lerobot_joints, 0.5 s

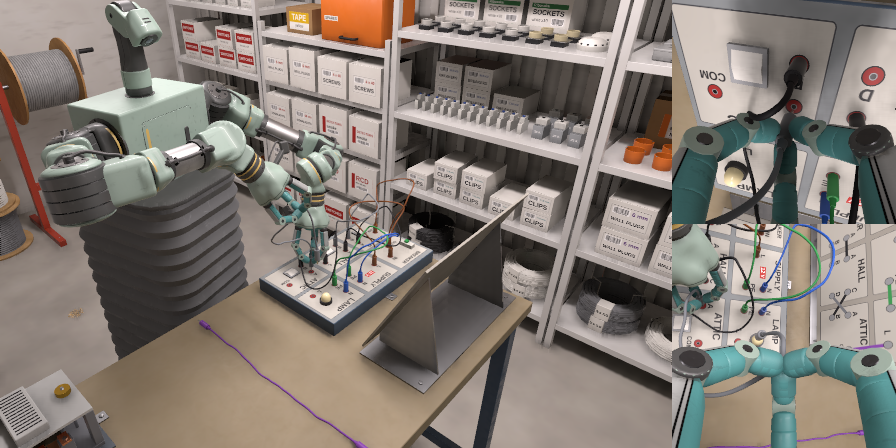R joints 105 38 -96 124 -120 63 -66, 481 -19 307, 38 52 -77, 81 -59 0, 0, tips 0 -9 134, 6 3 134, -6 3 134. L joints 52 38 -62 121 -151 111 147, 418 114 83, 7 -25 -97, -34 90 -26, 7, tips 0 13 144, 10 -6 144, -10 -4 143. Torso joints 450. Base. Camera 1012 -833 841, -41 76 -50, 88 47 -1
{"right_j1.pos": 105.2, "right_j2.pos": 37.7, "right_j3.pos": -95.7, "right_j4.pos": 124.5, "right_j5.pos": -120.0, "right_j6.pos": 62.8, "right_j7.pos": -65.9, "right_grip.pos": 0, "right_thumb_x.pos": 0.0, "right_thumb_y.pos": -9.0, "right_thumb_z.pos": 133.8, "right_index_x.pos": 6.2, "right_index_y.pos": 3.3, "right_index_z.pos": 133.9, "right_middle_x.pos": -6.0, "right_middle_y.pos": 3.2, "right_middle_z.pos": 134.2, "left_j1.pos": 51.8, "left_j2.pos": 38.1, "left_j3.pos": -62.1, "left_j4.pos": 121.4, "left_j5.pos": -150.8, "left_j6.pos": 111.3, "left_j7.pos": 146.9, "left_grip.pos": 5, "left_thumb_x.pos": 0.0, "left_thumb_y.pos": 12.9, "left_thumb_z.pos": 144.5, "left_index_x.pos": 10.1, "left_index_y.pos": -5.9, "left_index_z.pos": 143.7, "left_middle_x.pos": -9.5, "left_middle_y.pos": -4.3, "left_middle_z.pos": 143.5, "t1.pos": 449.6, "forward.pos": 0.0, "left.pos": 0.0, "turn_left.pos": 0.0}

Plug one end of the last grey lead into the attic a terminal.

{"right_j1.pos": 105.2, "right_j2.pos": 37.8, "right_j3.pos": -95.7, "right_j4.pos": 124.4, "right_j5.pos": -119.9, "right_j6.pos": 62.7, "right_j7.pos": -66.0, "right_grip.pos": 0, "right_thumb_x.pos": 0.0, "right_thumb_y.pos": -1.9, "right_thumb_z.pos": 129.0, "right_index_x.pos": -2.6, "right_index_y.pos": -1.8, "right_index_z.pos": 127.1, "right_middle_x.pos": 3.3, "right_middle_y.pos": -2.4, "right_middle_z.pos": 127.1, "left_j1.pos": 50.3, "left_j2.pos": 37.8, "left_j3.pos": -62.5, "left_j4.pos": 120.4, "left_j5.pos": -151.8, "left_j6.pos": 109.8, "left_j7.pos": 146.7, "left_grip.pos": 0, "left_thumb_x.pos": 0.0, "left_thumb_y.pos": -2.0, "left_thumb_z.pos": 136.3, "left_index_x.pos": -8.7, "left_index_y.pos": 5.1, "left_index_z.pos": 131.3, "left_middle_x.pos": 8.8, "left_middle_y.pos": 4.6, "left_middle_z.pos": 131.0, "t1.pos": 449.6, "forward.pos": 0.1, "left.pos": 0.0, "turn_left.pos": 0.0}
